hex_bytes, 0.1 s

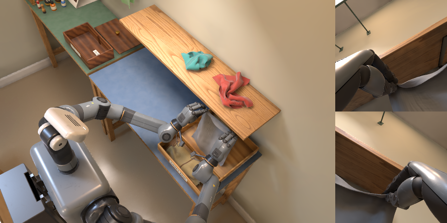R 346 1142 672, 69 9 72, 10 -99 3, 0, tips 15 39 123, 24 48 124, 6 48 125, -13 47 121. L 235 1145 804, 87 10 48, -6 99 -9, 0, tips 13 -37 124, 24 -49 125, 6 -51 125, -13 -47 121. Base. Camera 2259, 4 82 57, 100 -5 0

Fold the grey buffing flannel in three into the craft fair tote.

7F6805844800800800FFF8008008008008008008008008008008008007F47FB845800800800FFF800800800800800800800800800800800800800800800
